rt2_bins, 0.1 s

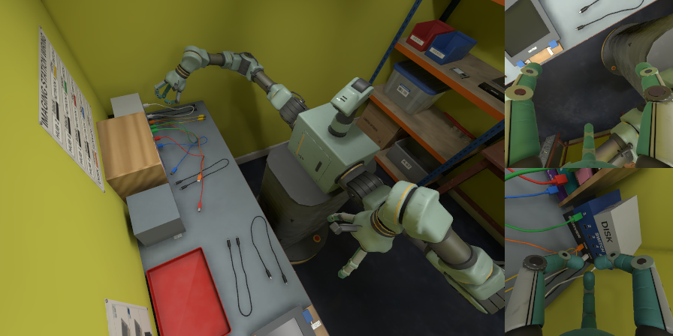R 508 -592 982, 69 -5 -72, 39 -81 43, 18, tips 0 -17 132, 15 9 132, -15 9 133. L 270 334 1126, 0 0 -100, 0 -100 0, 142, tips 0 82 147, 71 -41 147, -71 -41 147. Base. Camera 630 328 1714, -34 -45 -82, -86 49 9

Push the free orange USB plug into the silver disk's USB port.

0 124 146 128 129 131 142 222 128 128 128 128 128 128 128 128 128 128 128 128 128 128 128 0 128 128 128 128 128 128 128 128 128 128 128 128
